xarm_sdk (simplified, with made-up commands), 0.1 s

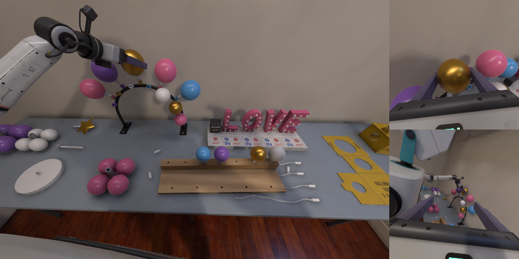R 240 -210 510, 40 92 -7, 90 -37 25, 128. L 698 362 405, 85 -16 -51, -22 -97 -6, 92. Base. Head 9 45. Camera 149 12 599, 70 11 -71, 16 -99 0
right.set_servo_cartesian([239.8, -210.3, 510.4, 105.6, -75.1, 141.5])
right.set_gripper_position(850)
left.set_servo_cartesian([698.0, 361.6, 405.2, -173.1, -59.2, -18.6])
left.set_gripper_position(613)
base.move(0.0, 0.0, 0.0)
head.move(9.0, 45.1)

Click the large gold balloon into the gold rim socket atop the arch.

right.set_servo_cartesian([240.7, -209.5, 510.6, 105.8, -75.1, 141.3])
left.set_servo_cartesian([699.3, 361.7, 397.6, -173.9, -57.8, -17.9])
left.set_gripper_position(719)
base.move(-0.1, 0.0, 0.0)
